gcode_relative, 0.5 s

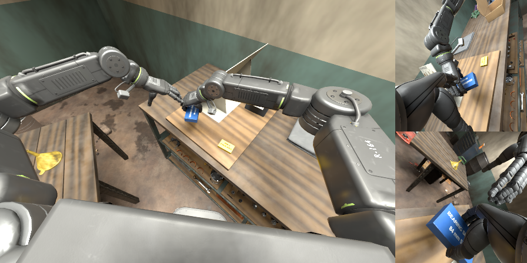R 548 86 950, 30 -1 -95, 3 100 -1, 51, tips 13 5 104, 17 68 105, 3 68 105, -10 68 102, -24 64 92. L 492 184 1029, 12 2 -99, -31 95 -2, 81, tips 7 18 100, 19 -106 96, 3 -101 103, -12 -102 97, -26 -94 81. Base. Head 7 55. Camera 127 10 1385, 57 7 -82, 12 -99 0

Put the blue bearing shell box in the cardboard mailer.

T1 G91 G1 X-0.1 Y-0.3 Z0.2 A0.0 B0.0 C0.0 S35.8
T2 G91 G1 X0.0 Y-0.3 Z0.1 A0.0 B0.0 C0.0 S80.3
M100 (base) -39.6 3.1 -7.4
